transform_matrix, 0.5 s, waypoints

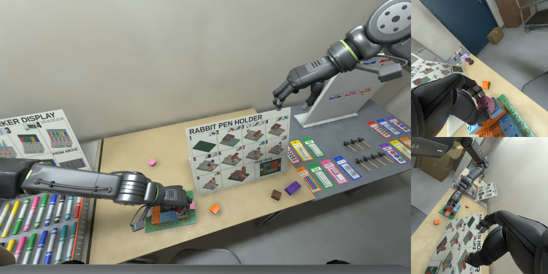R 449 -218 422, 0 0 -100, 6 100 0, 51, tips 13 8 105, 20 71 105, 6 71 105, -8 34 55, -18 33 50. L 286 87 120, 0 0 -100, -18 98 0, 25, tips 13 -19 105, 20 -57 106, 5 -56 106, -9 -36 47, -18 -35 43. Base. Head 0 52. Camera 129 0 700, 62 0 -78, 0 -100 0
right matrix: -0.998 0.063 0.000 0.449 0.063 0.998 0.003 -0.218 0.000 0.003 -1.000 0.422; gripper: 0.051; thumb: 0.013 0.008 0.105; index: 0.020 0.071 0.105; middle: 0.006 0.071 0.105; ring: -0.008 0.034 0.055; little: -0.018 0.033 0.050
left matrix: -0.984 -0.178 0.000 0.286 -0.178 0.984 0.001 0.087 0.000 0.001 -1.000 0.120; gripper: 0.025; thumb: 0.013 -0.019 0.105; index: 0.020 -0.057 0.106; middle: 0.005 -0.056 0.106; ring: -0.009 -0.036 0.047; little: -0.018 -0.035 0.043
base: 0.000 0.000 0.000
head: 0.000 0.900

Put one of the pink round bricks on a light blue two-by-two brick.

right matrix: -0.998 0.064 0.001 0.449 0.064 0.998 0.003 -0.218 -0.001 0.003 -1.000 0.422; gripper: 0.052; index: 0.020 0.072 0.105; ring: -0.008 0.034 0.056; little: -0.018 0.033 0.049
left matrix: -0.988 -0.150 0.018 0.286 -0.150 0.988 -0.017 0.084 -0.015 -0.019 -1.000 0.111; gripper: 0.010; thumb: 0.014 -0.032 0.102; index: 0.019 -0.049 0.104; middle: 0.005 -0.051 0.104
head: 0.003 0.903
